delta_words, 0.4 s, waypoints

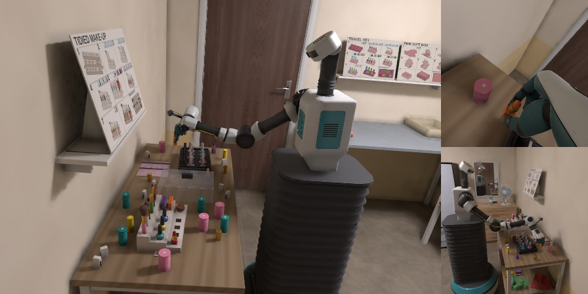R -203 661 1629, -24 97 -5, -25 -1 97, 7, tips 15 31 125, 16 61 126, 7 44 68, -10 40 61, -21 39 55. Base. Camera 751, 3 39 92, 100 -8 0

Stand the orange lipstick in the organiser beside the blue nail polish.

R right 24 up 60 near 16 tipaway 3 cw 10 tipright 3 close 7t501510497i502489497m500500497r500501497l500501498 B500500500
